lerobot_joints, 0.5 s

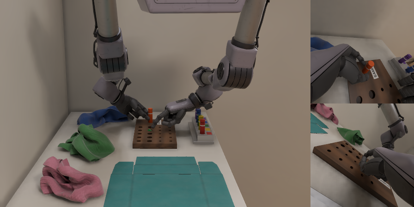R joints 7 -7 75 50 -80 -93, 408 -36 24, 2 33 -94, 8 94 33, 0, tips 32 78 94, 26 110 121, 5 40 64, -11 38 59, -27 36 54. L joints 26 -6 49 48 -57 -11, 534 27 42, -30 -71 -64, -95 23 19, 16, tips 15 -24 124, 22 -66 125, 5 -44 74, -11 -40 66, -27 -37 59. Torso joints 708. Base. Camera -1099 275 533, 95 -16 -25, -17 -99 0
{"right_j1.pos": 7.5, "right_j2.pos": -7.3, "right_j3.pos": 74.7, "right_j4.pos": 49.8, "right_j5.pos": -80.5, "right_j6.pos": -92.7, "right_grip.pos": 0, "right_thumb_x.pos": 32.3, "right_thumb_y.pos": 77.7, "right_thumb_z.pos": 94.1, "right_index_x.pos": 26.4, "right_index_y.pos": 109.9, "right_index_z.pos": 121.1, "right_middle_x.pos": 5.0, "right_middle_y.pos": 40.0, "right_middle_z.pos": 63.9, "right_ring_x.pos": -11.3, "right_ring_y.pos": 37.9, "right_ring_z.pos": 58.9, "right_little_x.pos": -26.9, "right_little_y.pos": 36.4, "right_little_z.pos": 54.2, "left_j1.pos": 25.6, "left_j2.pos": -6.2, "left_j3.pos": 48.8, "left_j4.pos": 47.9, "left_j5.pos": -57.4, "left_j6.pos": -11.4, "left_grip.pos": 16, "left_thumb_x.pos": 15.0, "left_thumb_y.pos": -24.1, "left_thumb_z.pos": 124.5, "left_index_x.pos": 22.1, "left_index_y.pos": -65.7, "left_index_z.pos": 125.4, "left_middle_x.pos": 5.0, "left_middle_y.pos": -43.6, "left_middle_z.pos": 74.3, "left_ring_x.pos": -11.3, "left_ring_y.pos": -40.2, "left_ring_z.pos": 66.1, "left_little_x.pos": -27.0, "left_little_y.pos": -37.3, "left_little_z.pos": 59.2, "t1.pos": 708.1, "forward.pos": 0.0, "left.pos": 0.0, "turn_left.pos": 0.0}

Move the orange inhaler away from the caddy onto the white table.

{"right_j1.pos": 7.5, "right_j2.pos": -7.3, "right_j3.pos": 74.8, "right_j4.pos": 49.9, "right_j5.pos": -80.5, "right_j6.pos": -92.6, "right_grip.pos": 0, "right_thumb_x.pos": 32.2, "right_thumb_y.pos": 77.7, "right_thumb_z.pos": 94.1, "right_index_x.pos": 26.5, "right_index_y.pos": 109.9, "right_index_z.pos": 121.1, "right_middle_x.pos": 5.0, "right_middle_y.pos": 40.0, "right_middle_z.pos": 63.8, "right_ring_x.pos": -10.9, "right_ring_y.pos": 37.4, "right_ring_z.pos": 59.1, "right_little_x.pos": -26.7, "right_little_y.pos": 36.5, "right_little_z.pos": 54.2, "left_j1.pos": 25.9, "left_j2.pos": -6.7, "left_j3.pos": 47.1, "left_j4.pos": 48.0, "left_j5.pos": -56.1, "left_j6.pos": -12.4, "left_grip.pos": 16, "left_thumb_x.pos": 15.0, "left_thumb_y.pos": -25.6, "left_thumb_z.pos": 124.5, "left_index_x.pos": 22.3, "left_index_y.pos": -68.0, "left_index_z.pos": 125.8, "left_middle_x.pos": 5.0, "left_middle_y.pos": -43.6, "left_middle_z.pos": 73.9, "left_ring_x.pos": -11.3, "left_ring_y.pos": -39.7, "left_ring_z.pos": 66.4, "left_little_x.pos": -27.0, "left_little_y.pos": -37.3, "left_little_z.pos": 60.1, "t1.pos": 708.1, "forward.pos": -0.2, "left.pos": 0.1, "turn_left.pos": 0.0}
